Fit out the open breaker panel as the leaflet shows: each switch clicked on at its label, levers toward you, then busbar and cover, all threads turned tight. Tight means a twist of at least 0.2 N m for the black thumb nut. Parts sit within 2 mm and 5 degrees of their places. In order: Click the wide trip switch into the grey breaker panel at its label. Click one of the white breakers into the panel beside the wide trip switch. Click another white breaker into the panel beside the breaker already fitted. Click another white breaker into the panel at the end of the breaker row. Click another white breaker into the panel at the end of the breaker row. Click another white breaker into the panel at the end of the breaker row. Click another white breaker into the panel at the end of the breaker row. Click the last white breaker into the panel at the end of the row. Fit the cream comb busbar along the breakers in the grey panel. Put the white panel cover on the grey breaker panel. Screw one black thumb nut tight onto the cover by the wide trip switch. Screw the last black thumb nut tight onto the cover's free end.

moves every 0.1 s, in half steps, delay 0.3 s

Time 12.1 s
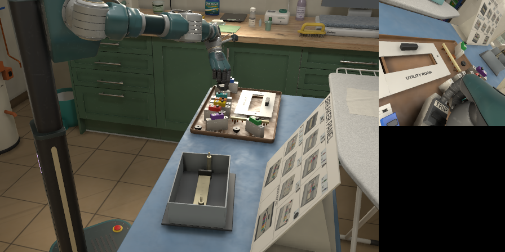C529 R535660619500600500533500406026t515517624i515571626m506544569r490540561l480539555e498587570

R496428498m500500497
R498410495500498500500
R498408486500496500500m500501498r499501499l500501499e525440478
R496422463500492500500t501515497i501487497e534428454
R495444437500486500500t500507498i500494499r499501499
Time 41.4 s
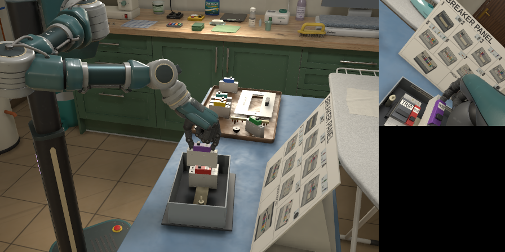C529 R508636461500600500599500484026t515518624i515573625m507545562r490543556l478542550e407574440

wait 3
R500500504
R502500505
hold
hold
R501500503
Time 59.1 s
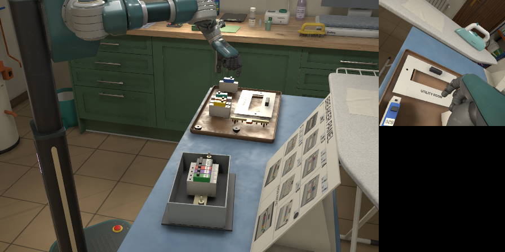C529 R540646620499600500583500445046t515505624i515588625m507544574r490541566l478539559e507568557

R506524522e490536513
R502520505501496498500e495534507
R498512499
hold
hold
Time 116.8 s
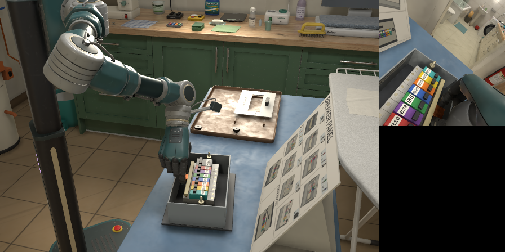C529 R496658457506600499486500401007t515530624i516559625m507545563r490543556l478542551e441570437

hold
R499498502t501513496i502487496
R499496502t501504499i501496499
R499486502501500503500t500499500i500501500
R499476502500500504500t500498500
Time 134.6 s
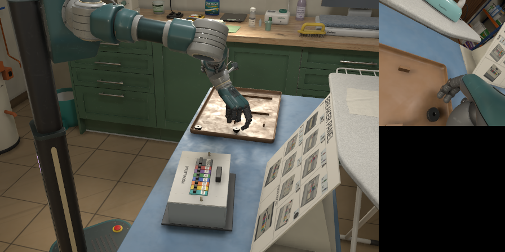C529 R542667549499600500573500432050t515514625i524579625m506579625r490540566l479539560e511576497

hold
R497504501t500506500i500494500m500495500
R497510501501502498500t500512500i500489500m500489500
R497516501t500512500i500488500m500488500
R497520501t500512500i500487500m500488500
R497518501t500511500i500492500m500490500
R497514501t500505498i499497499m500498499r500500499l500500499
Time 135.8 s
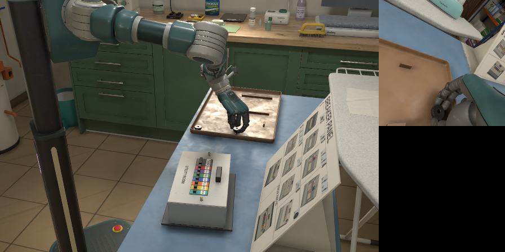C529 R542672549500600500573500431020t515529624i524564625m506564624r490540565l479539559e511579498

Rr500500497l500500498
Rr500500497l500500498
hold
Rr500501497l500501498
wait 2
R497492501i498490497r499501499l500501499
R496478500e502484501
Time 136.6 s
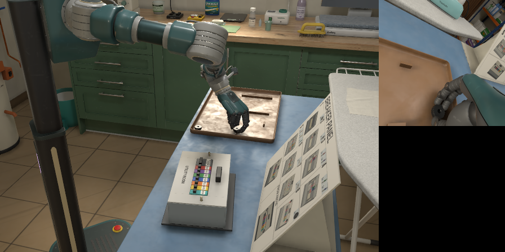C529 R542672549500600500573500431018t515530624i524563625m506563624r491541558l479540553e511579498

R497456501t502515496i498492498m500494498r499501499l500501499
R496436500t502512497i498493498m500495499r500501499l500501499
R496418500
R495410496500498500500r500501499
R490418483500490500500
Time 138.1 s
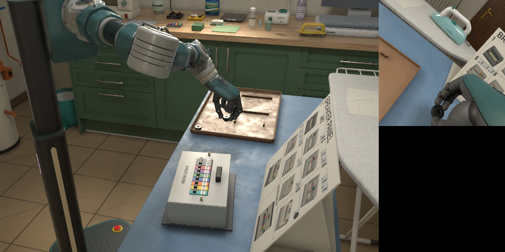C529 R528644517500600500598500478018t516530624i524563625m506562625r490543556l478542551e480569452

R463504411501440498500
R474504430501452498500
R488502458499470497500
R495502481499484497500
R497504492500490500500t501515496i499490497m500494498e504476502
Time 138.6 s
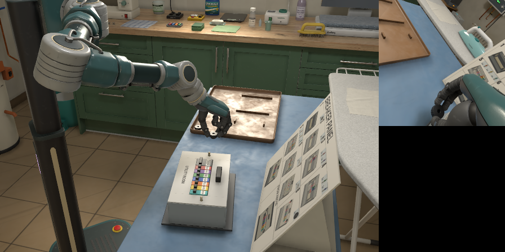C529 R517645492499600500595500530018t516531624i524563626m505562625r490543556l478542551e435569436

R495504491500490500500t500511497i499492497m500495498e508468501
R492504492500490500500e509472504
R494502489500492500500i498493498e511468505
R493502486500492500500e527440512
R495500487498492499500e550412520
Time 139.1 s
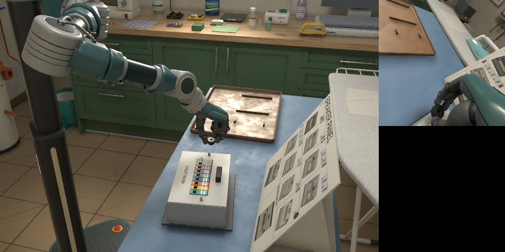C529 R515646486500600500590500543018t515530624i524563625m505563625r490543556l478542551e431561437

R494506493498492499500e568408530
R496508494500494500500e576416536
R495510496500494500500e584424543
R496510500500494500500e571446538
Re542476523
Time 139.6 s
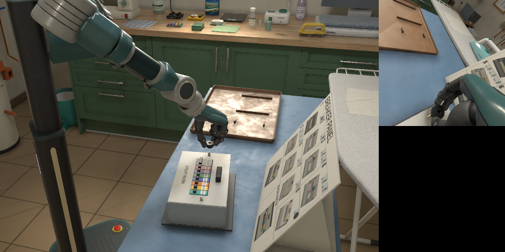C529 R514646482501600500587500550018t515530624i524563625m505562625r490543556l478542551e439544440

hold
hold
hold
hold
R495508507e489522486
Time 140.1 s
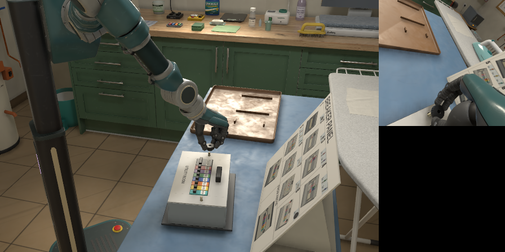C529 R514648482501600500585499553018t515530624i524563625m505562625r490543556l478542551e452533447

R494514508499500502500e474544475
R494520508e475552473
R495520507e485544480
R497518507e494532489
R497514507t501513496i499492497e502518495
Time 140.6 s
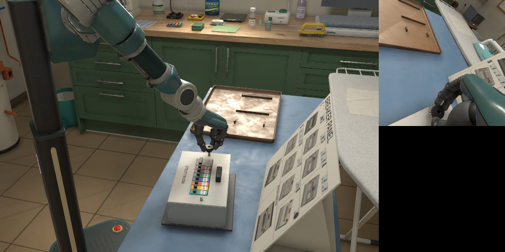C529 R514649482500600500585500552018t515530624i524563625m505562625r490543556l478542551e448537444

Rt501512496
R495504507t501513496
Rt502515496i499492498m501494498
Rt502517495i499491497m500493497
R496502505500502500500t503521493i498489496m500491496
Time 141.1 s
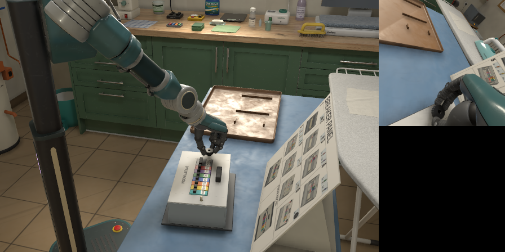C529 R514652482500600500585500552018t514530624i524563625m505563625r490543556l478542551e445544441

R495502507500508500500t503525491i498487495m500489495
R495502507500514500500i497487496
R495502507500518500500
R496502505499520502500e474532489
R496502505499522502500
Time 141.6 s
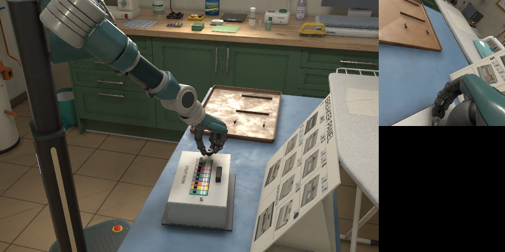C529 R514652482500600500587500549017t514530624i524562624m506562624r490543556l478542551e443547440

R496502505499526502500t506525490m499488495e481528494
R494502504500546500500e478542495
R496502505500566500500
R496502505500582500500
R496504505501598503500t506524491i498486495
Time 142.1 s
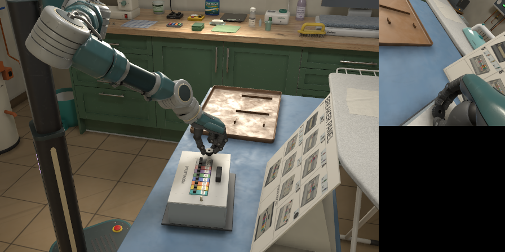C529 R514652482500600499595501531017t513531624i523562625m506563624r490543556l478542551e435557437

R498504505501614503500e571556507
R498502505499620502500
R496502505497622501500e645498529
R496504505498622504500
R498504505498622504500
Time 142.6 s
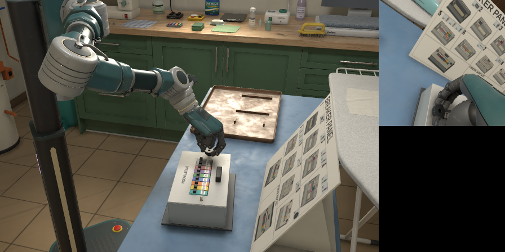C529 R514652482500600501587500450017t515532623i523563625m505563624r490543556l478542551e438571437

R496502505499622502500
R496502505499622502500
R496502505501622503500
R497502503501622503500t502524491i498484494
R497502503501622503500
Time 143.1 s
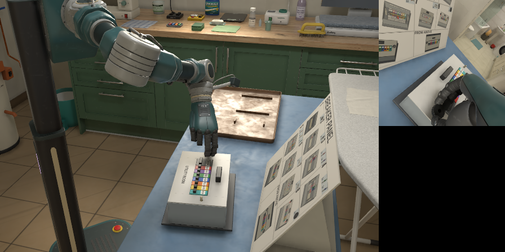C529 R514652483501600500499500400017t516531623i523564625m505562624r490543556l478542551e469571446

R497502503502622501500
R496502505500622500500
R497502503500622500500
R497502503502622501500
R497502503503622499500t501524491m500490496
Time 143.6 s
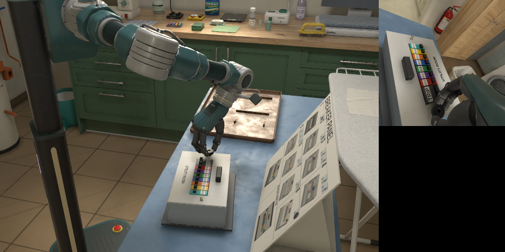C529 R514653483501600500412501452017t516531624i524563625m505562624r490543556l478542551e479570452

R497500503503622499500
R497500503503622499500
R497502503502622501500
R497502503500622500500
R496502505500622500500
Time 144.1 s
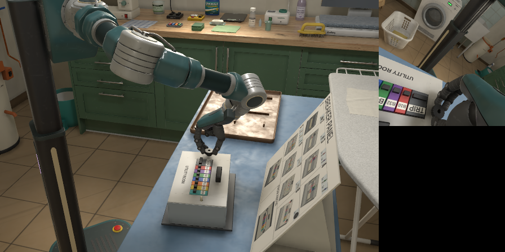C529 R514653482500600499415501552017t516530624i524562625m506561624r490543556l478542551e471570447

R497500503501622498500t502526490i498487495
R497502503501622498500
R497502503501618498500
R497500503503596499500
R498500504503570499500t507526491i497489497e436524491
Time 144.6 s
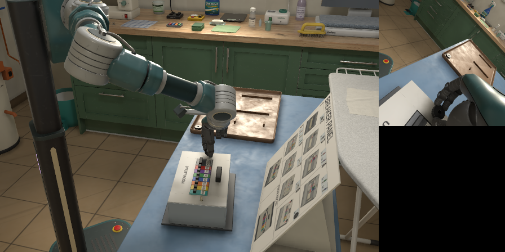C529 R514653482500600499504501600017t513530624i524561624m506562624r490543556l478542551e451567439

R498500504500538500500e449550493
R498500504501516498500
hold
Ri497487495
R500500504
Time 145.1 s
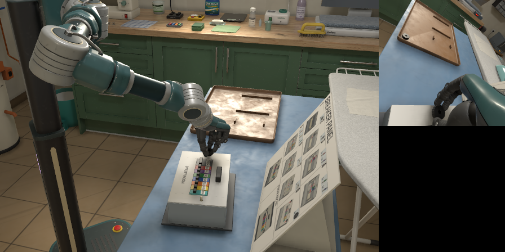C529 R514653482500600500562500579017t513530624i524561625m506563625r490543556l478542551e434566436

hold
hold
hold
R498500504t505521493i499489496m500491496
R496500505500496500500t502508498i499496499m500497499
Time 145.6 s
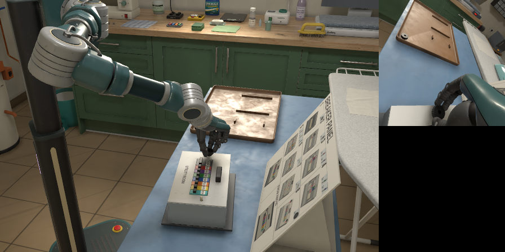C529 R514653482500600500562500578017t514530624i523562625m506562624r490543556l478542551e434566436

R495498502500476500500t500499500i500501500m500501500
R495496502499452502500t500499500m500501500
R496494500499420502500t500498500i500501500m500502500e546536505
R497494501500394500500t500498500i500502500m500502500
R500494500500382500500t500495500i500505500m500504500r500500501l500500501
R502496501500380500500t501495500i500507500m501506500r500499504l500498504
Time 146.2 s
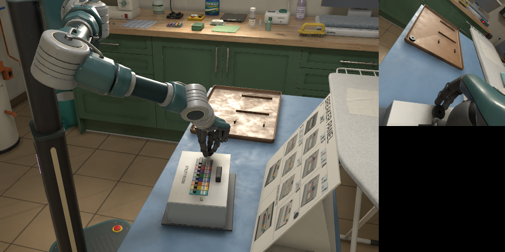C529 R513652482500600500549500587021t514528624i523564625m505564625r490543556l478542551e435568436

R503498503500380500500i500505500m501504500l500499503
R500498504500380500500r500498507l501498505
R500498504500380500500r500500504l500500503
R499500502498380499500r500500504l500500503
R499500502498378499500r500500502l500500502
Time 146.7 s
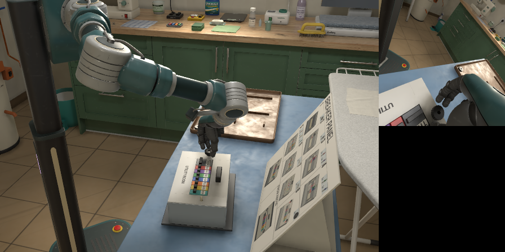C529 R514652482501600500454500589033t514523624i523570625m506571625r490542559l478541554e458571441

R497500503497378501500r500500502
R497500503498380499500
R497500503498380499500r500499501l501500501e528498517
R497500503498380499500r500499501
R498500504500380500500
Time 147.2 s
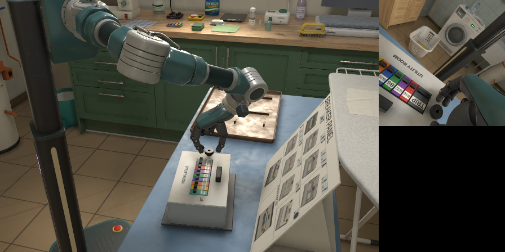C529 R514651483500600501400500502033t515523624i523571625m506571625r490541564l478540558e476571449

R495500502500380500500l500499501
R495500502500380500500
R494500504500380500500e454502471
R496500505501382498500
R495498502501382498500
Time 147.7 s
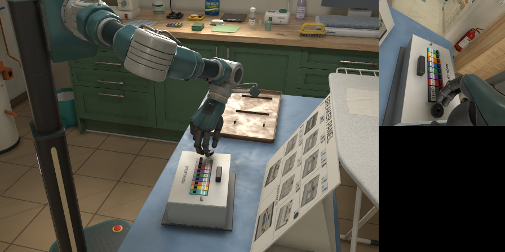C529 R514652483500600501449501414033t515523624i523571625m506571625r490540566l479540559e477570451

R496498500501380498500
R496498500501380498500
R496498500501380498500e362496461
R497498501501380498500e360498471
R497500501503382497500
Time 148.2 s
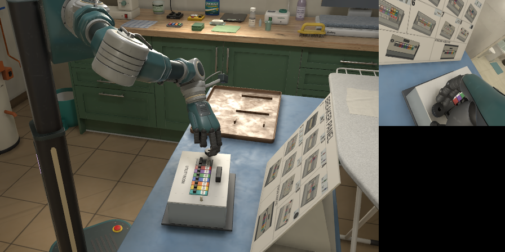C529 R514652483499600501550501413033t515523624i523571625m506571625r490540566l478539560e461568442

R496498498501396498500
R498498499503410499500
R502500501503422499500e517428510
R503500499503440497500
R502500501501458498500
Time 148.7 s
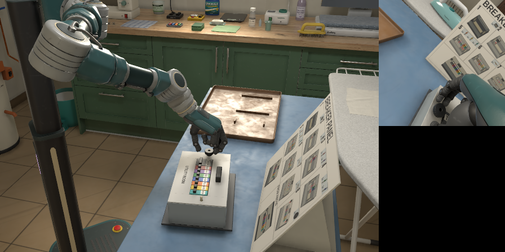C529 R513652483499600499600501498034t515523624i523571625m506571625r490540566l478539560e435561437

R500502500501470498500
R499504502500474500500
R499502502500484500500
R498502504500492500500
hold
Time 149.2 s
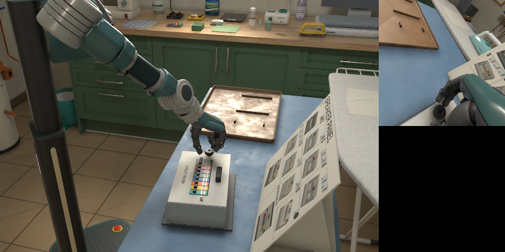C529 R513652483500600500589501546033t515523624i523571625m506571625r490540566l478539560e443546440

hold
hold
hold
hold
R498502504
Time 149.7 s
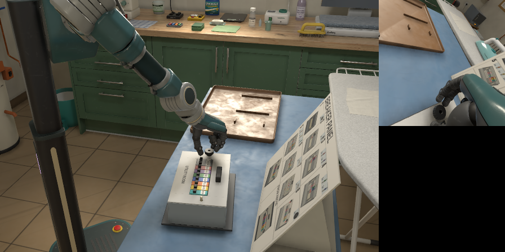C529 R513652483500600500585500553033t515523624i523571625m506571625r490540566l478539560e448541443

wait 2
R497500503
hold
R497502501t500505500i500495500m500495500
R499504497t500510500i500489500m500489500
R499504497t500511500
Rt500501499i500501499m500500499
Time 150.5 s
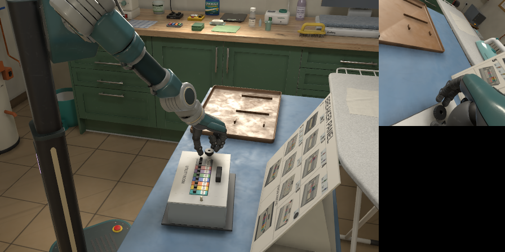C529 R513652483500600500585500553033t515523624i523571625m506571625r490540566l478539560e448541443

R496502498500508500500t501507497i499499498m499497497r500500498l501500498
R496502500500518500500t502518493i498494497m499492495r500500497
R497500501500524500500t503522492i498489496m499489495l501500497
R497498503500528500500t502520493r500500497l501500497e457550483
R497500503500538500500t502521492i499487496m500487495r500500497e464544486
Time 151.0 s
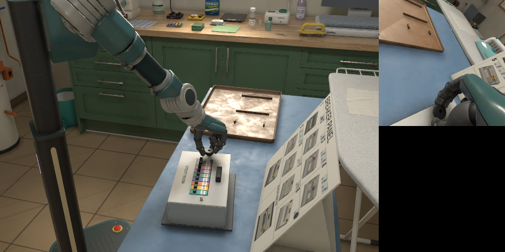C529 R513653482499600500586500551021t515529623i524565625m506566625r490540565l479539559e447542442

R499500502498560499500t501521493l501500498
R499498502497578501500t501518494i499490497m500488496r500500497l500500498e478572490
R498500504499596502500t501521493i498489497m499486496l500500498
R499500502499608502500t502519493i498491497m499487495r500501497l500500498
R499500502499618502500t502521492i498489496m499486494l500501498
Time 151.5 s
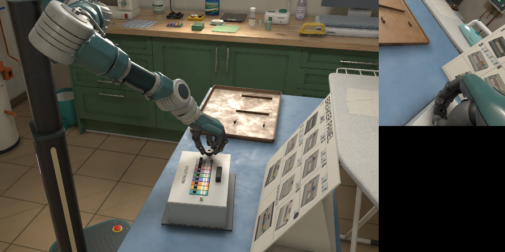C529 R513653483500600500598500521017t515532623i524563624m506566624r490540561l479539555e435557437

R499502502497620501500
R499500502497622501500r499501499
R498500499497622501500i498490497l500501499
R496500498498622504500
R496498498499620502500t501517494i498492498m500489496r500501499l500501499
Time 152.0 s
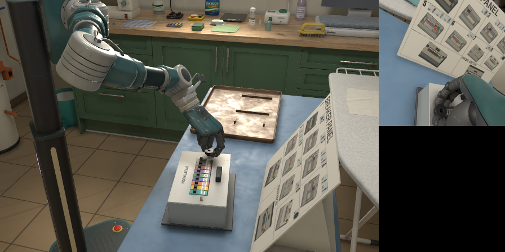C529 R514653483500600501581501442017t515533623i524563624m506566625r490541558l479540552e450570439

R496500498499620502500t501520493i498490497m500488496l500501499
R496500500499620502500t501521492i498489496m500487495r500501499e552494530
R496500500499622502500t501524491i498487496m500485495r500501499
R496500500500620500500
R495498502500620500500
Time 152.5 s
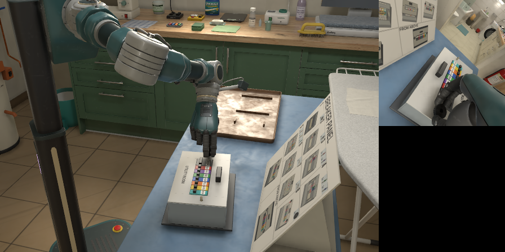C529 R515653483501600500478500402017t515532623i524563625m506565625r490542556l478541551e475571449

R495498502502620501500
R495500502503620499500
R495500502501620498500
R495500502501620498500
R497500503501620498500
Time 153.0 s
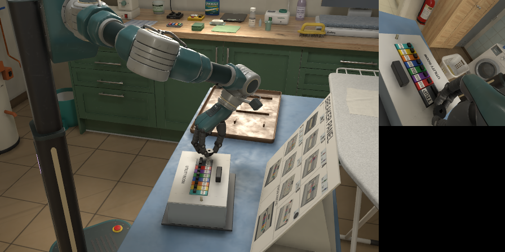C529 R515653482499600499404499472017t515532623i524562625m506565625r490543556l478542551e479571452

R497500503501622498500
R497500503501622498500
R497500503501620498500
R497500503501620498500
R498500504501620498500t501523492i498491497m500488495
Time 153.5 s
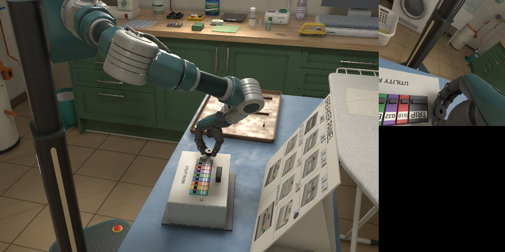C529 R514653482499600499421500562017t515531624i524561625m506564625r490543556l478542551e467569444

R499500502498620499500t500517494i498494498m500490496
R499500502500594500500
R499500502501558498500
R502500501501530498500t503520493i498492497m499488495e449550491
R502500501500520500500t503517495i499493498m499489496
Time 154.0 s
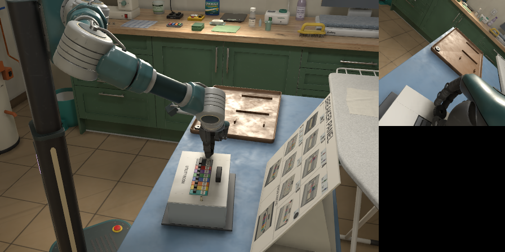C529 R513653482499600500526500597017t514531624i524561625m507565625r490543556l478542551e445562438

R502500501500520500500t503518494m499488495e459552493
R500500500498520499500t503521493i499491497m500487495
R499500502498514499500t503523491i498489496m500486494
R499500502t503525491i498488496m499485494
R500500500500502500500
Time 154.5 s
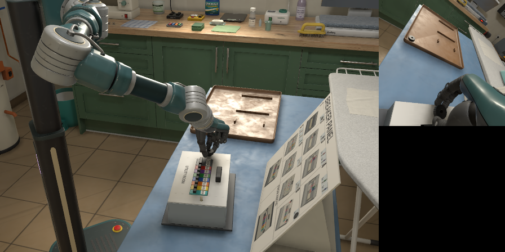C529 R513653482500600501557500582017t514531623i524562625m506565625r490543556l478542551e435566436

Rt502516495i498493498m499489496
Rt502518494i498492497m500488495
R499500502t501509498i499496499m500494498
R497498503t499500500i500499500m500499500
R497496501500486500500t500499500i500501500m500501500
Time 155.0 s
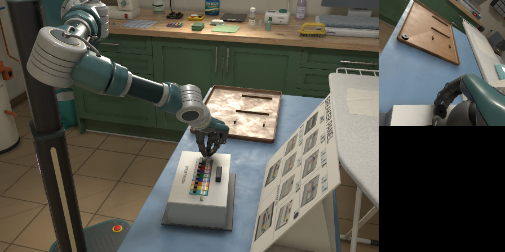C529 R513653482500600501562499578017t515532623i524562625m506565625r490543556l478542551e433566436

R500492500498462499500t500499500i500501500m500502500
R503490499498430499500t500498499i500501499m500502499e536534503
R502488501498402499500t500497499i500502499m500503499e567534508
R502492501500386500500t500494500i500506499m500505499r500498503l500499501e590524514
R504494502500380500500i500506500m500503500r500498506l501498505e609506522
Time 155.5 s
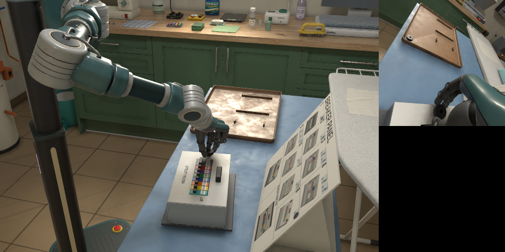C529 R513653482500600500553500585022t514530624i524564626m506568626r490543556l478542551e434568436

R503498503499380502500m500501500r500499504l500498504
R500500504499380502500t501498501r500501505l501499506
R500500504500380500500r500500505
R499500502498380499500r500499505l501500504
R498500504498378499500l500500502
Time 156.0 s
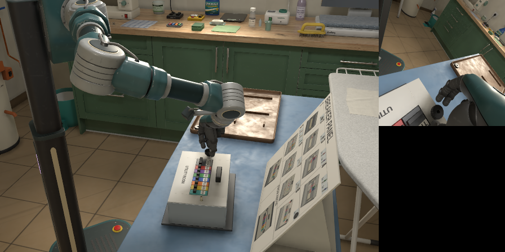C529 R514651482500600500461500592033t514524624i524571625m506572625r490541560l478540554e455572440

R498500504497378501500
R498500504497380501500
R497500503498380499500
R497500503500380500500
R497500503500380500500
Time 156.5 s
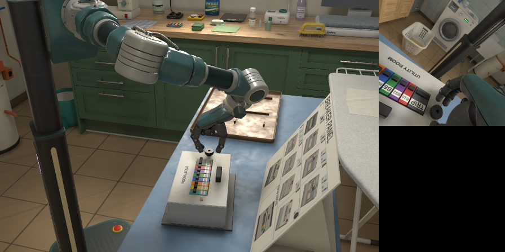C529 R514651482500600501401500511034t515523625i524571625m506572625r490540566l478539559e475570449

R497500503500380500500
R496498505501380498500
R495498502501380498500
R495500502501380498500e440500467
R495500502498380499500
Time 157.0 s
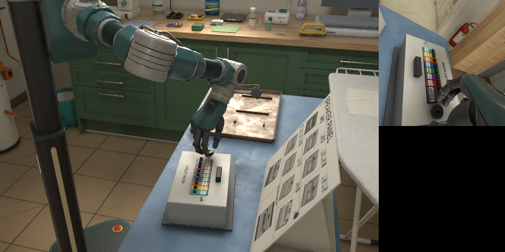C529 R515651483500600500442500419034t515523625i524571625m506572625r490540566l478539559e478571451

R495500502499382497500
R497498501501382498500
R496498500501380498500
R496498500501380498500e361488467
R496498500503380499500e366490478
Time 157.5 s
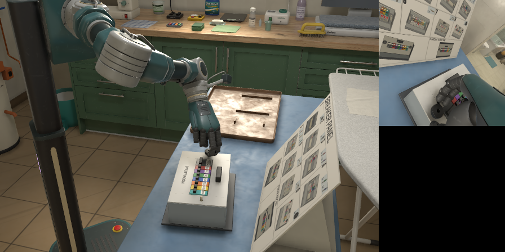C529 R514651483500600500533500406034t515523625i524571625m506572625r490540566l478539559e463570443

R498500499503390497500
R498500495501404498500
R501500498503416499500
R504498500503434499500e531432514
R504500500501454498500
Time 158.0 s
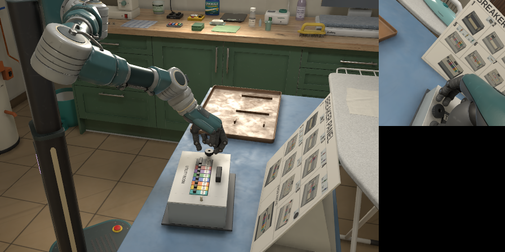C529 R513651483499600500600501491034t515523625i524571625m506572625r490540566l478539559e434563436

R502500501501466498500
R498502499501472498500
R499504502501478498500
hold
hold
